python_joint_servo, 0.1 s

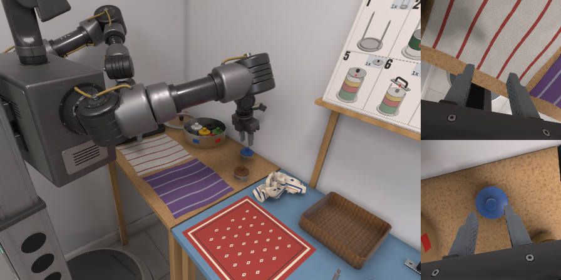R joints 108 36 -123 87 -62 2 -24, 633 -349 894, 25 -6 -97, -26 -97 0, 36. L joints 115 -8 -108 128 -62 4 44, 332 0 908, 8 0 -100, 0 -100 0, 46. Torso joints 676. Base. Camera -222 -756 1418, 71 50 -49, 59 -80 5
right.servo_j([1.880, 0.629, -2.141, 1.523, -1.087, 0.032, -0.418])
right.gripper.move(0.036)
left.servo_j([2.010, -0.144, -1.883, 2.235, -1.074, 0.064, 0.767])
left.gripper.move(0.046)
torso.move(0.676)
base.move(0.000, 0.000, 0.000)

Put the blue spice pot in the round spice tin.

right.servo_j([1.864, 0.622, -2.143, 1.506, -1.077, 0.028, -0.425])
left.servo_j([2.009, -0.144, -1.883, 2.235, -1.074, 0.064, 0.765])
